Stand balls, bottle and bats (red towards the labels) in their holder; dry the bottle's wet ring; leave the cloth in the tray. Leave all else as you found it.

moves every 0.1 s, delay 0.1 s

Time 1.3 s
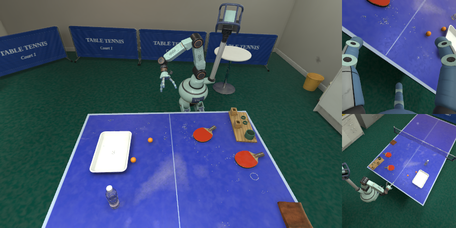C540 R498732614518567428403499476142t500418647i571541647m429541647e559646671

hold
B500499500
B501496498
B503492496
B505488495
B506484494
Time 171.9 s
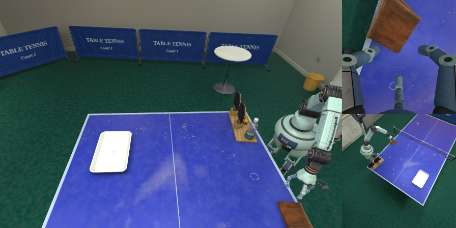C540 R687755383485595473401484499084t500450647i543525647m457525647e725643463

R510525478499496500500
R508517484
R505512489499499500500
R503506495
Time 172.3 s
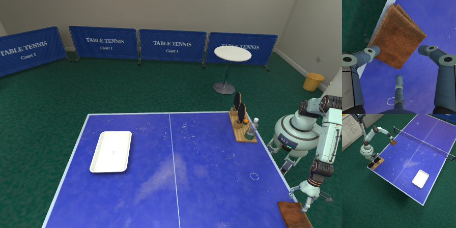C540 R691766373487595472401485494084t500450647i543525647m457525647e725652454

R501502499500499500500
R500499500
hold
R500501500
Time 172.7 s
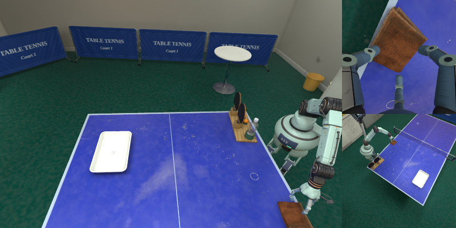C540 R692767372487595472401484493084t500450647i543525647m457525647e725654453

R499507498
R498515496
R498523494
R498527493
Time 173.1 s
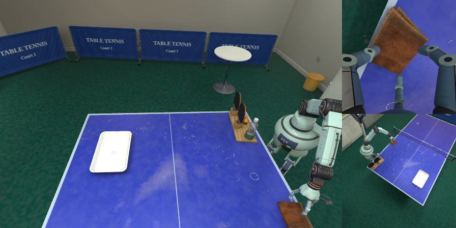C540 R692769371487595472401485493084t500450647i543525647m457525647e724656451

R498525493
R498519494
R498516495
R498515496
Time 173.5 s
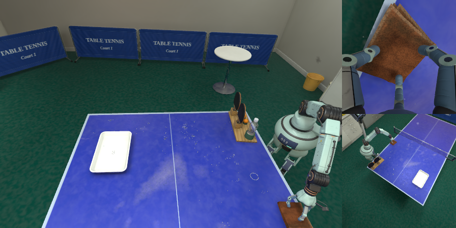C540 R691780368487595472401485493084t500450647i543525647m457525647e722664446

R498514496
R498512497t500506500i495497500m505497500
R499508499t500512500i490494500m510494500
Rt500505500i497498500m503498500
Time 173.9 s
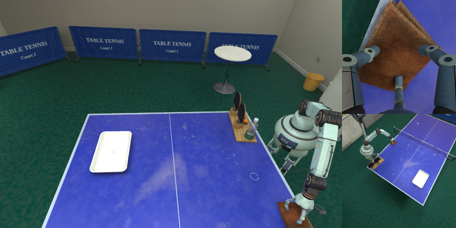C540 R690786367487595472401485493084t500450647i543525647m457525647e721669444

R500504499t500511498i486492497m514491497
R500504499t500522494i473485490m527483491
Rt500529491i465480484m535478485
R500504500t500526491i471483486m529482486
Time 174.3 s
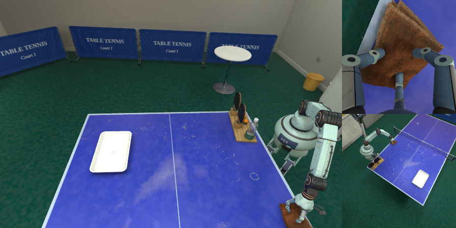C540 R690787366487595472401485493051t500465645i528516644m472517644e721669444

Rt500519493i481489491m520488490
Rt500514496i485493494
R500501500t500514495i484492492m517491492
R500502500t500516493i482491490m519490489
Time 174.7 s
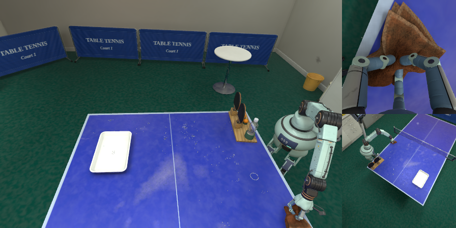C540 R690788366487595471401485493011t500484641i510505639m489506639e721670444

Rt500520491i479489487m522488487
Rt500521491i478489487m523487486
Rt500521490i477488486m524487485
Rt500522488i476487483m525485483
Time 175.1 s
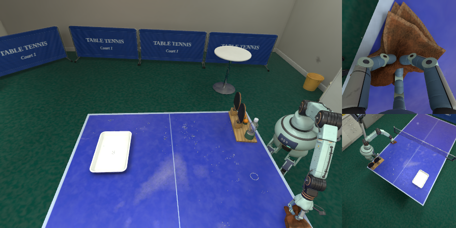C540 R690788366487595471401484493009t500486644i510504641m489506642e721670444

Rm526485482
Rt500522487i475487481
R499502500
R499495500m526484480
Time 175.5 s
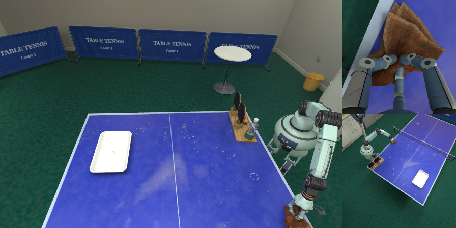C540 R690788366487595471401484493008t500487645i509505643m490507643e721670444

R500486500
R500474499
R500464500
R498460503500501501500
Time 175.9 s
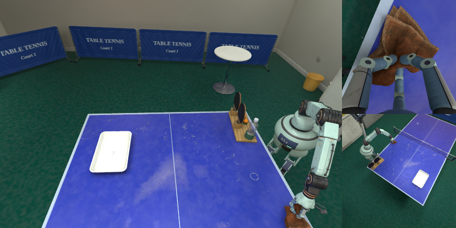C540 R690782366487595471401484493008t500487645i509505643m490506644e722666445

R496460507501501501500
R490466518503502501500
R484473529504503502500
R479481537505503503500
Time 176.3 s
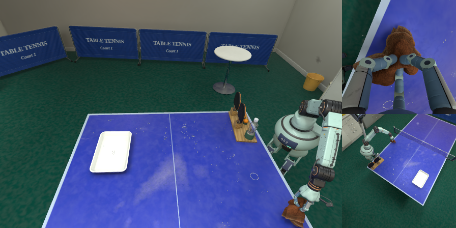C540 R688765370485595473402483494008t500487645i509505643m490506644e724655452

R477488542505504503500
R476491544505505504500
R476491544505505504500
R477491543505505504500
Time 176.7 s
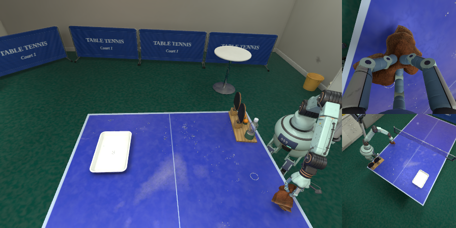C540 R678759388479596480402478499008t500487645i509504643m490507644e722646461

R476492543505505504500
R476495543506505504500
R476498543506506504500
R475501544506506503500
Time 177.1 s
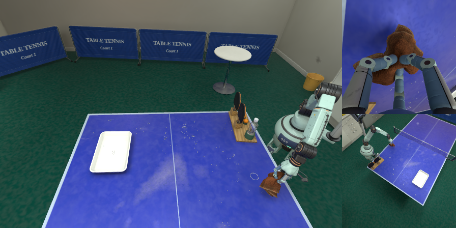C540 R667756407472595489404473504008t500487644i509504643m490507644e720640470

R476504542506505503500i475487481
R479507538505505502500
R484510532505505502500
R488509523504503501500
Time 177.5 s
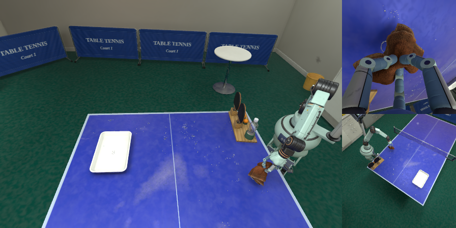C540 R656757425468595498406469509007t500487644i509504643m490507644e717639475

R493506515503502501500
R496503507
R499501502
R500500500501500500500
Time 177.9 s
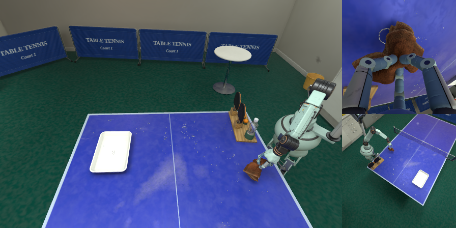C540 R653760433467594503406467511007t500487644i509504643m490507644e715640476

hold
hold
hold
hold
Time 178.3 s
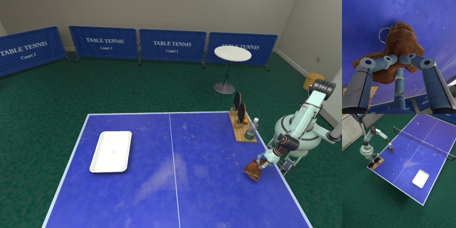C540 R653760433467594504406467511007t500487644i509504643m490507644e715640475

hold
hold
hold
R498508499
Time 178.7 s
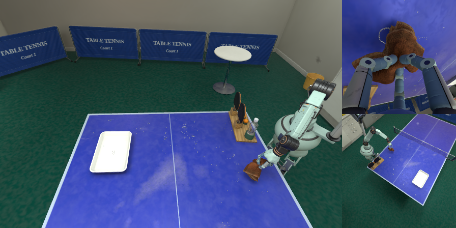C540 R653760433467594504406467511007t500487644i509504643m490507644e715640475

R495518498
R491529497
R489535497
R490538496499500500500
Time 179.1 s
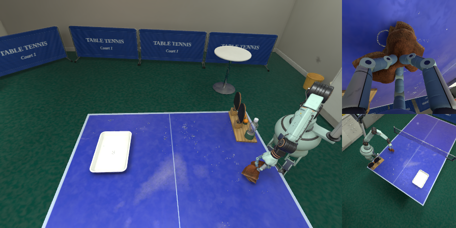C540 R650767432467594504406467511007t500487644i509504643m490507644e711645472

R492538496
R498532493
R505524490
R512518489
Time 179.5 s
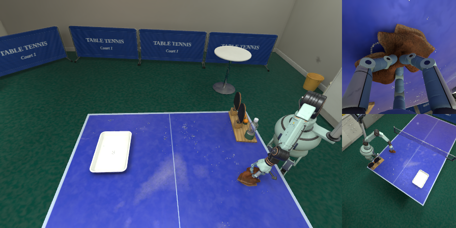C540 R647783430467594504406467511007t500487644i509504643m490507644e704656466

R517513491
R522509499
R524507508
R519507516
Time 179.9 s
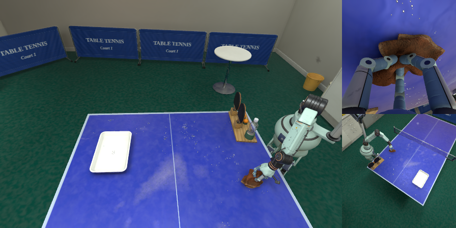C540 R654787427466594504407466511007t500488644i509505643m490508644e706657462

R512507523
R501507526
R491507526
R482507519
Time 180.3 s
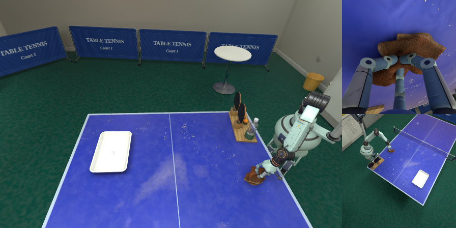C540 R658787434466594503407466511007t500488644i510504643m491508644e707653465

R477507510
R476507498
R478507489
R485507481
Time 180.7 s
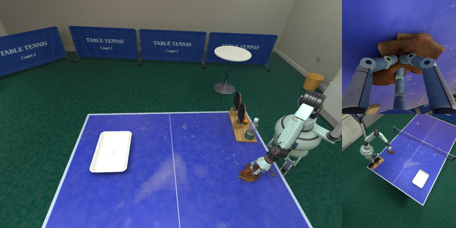C540 R650787438467594503407466511007t500488644i510504643m490508644e704655468

R494507476
R505506477i475487481
R514507480
R522507489
